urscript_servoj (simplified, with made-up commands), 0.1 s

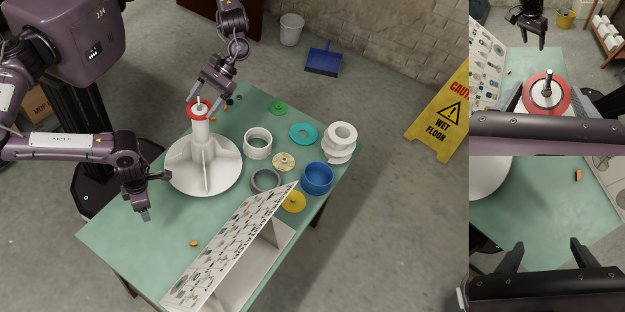R joints 102 57 -114 102 -75 4 -92, 470 -298 871, 0 1 -100, 72 -70 -1, 77. L joints 106 41 -110 96 -35 47 61, 489 4 1031, -22 -76 -61, -96 28 0, 80. Torso joints 699. Base. Camera 954 -664 1915, -26 52 -82, 88 48 2
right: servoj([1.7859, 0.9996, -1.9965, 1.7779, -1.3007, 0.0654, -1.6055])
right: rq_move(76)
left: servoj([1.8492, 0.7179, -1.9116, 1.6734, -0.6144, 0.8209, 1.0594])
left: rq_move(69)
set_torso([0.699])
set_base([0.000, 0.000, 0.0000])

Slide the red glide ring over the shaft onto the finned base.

left: servoj([1.8458, 0.7160, -1.9139, 1.6703, -0.6140, 0.8199, 1.0556])
left: rq_move(87)
set_base([0.000, 0.000, 0.0001])
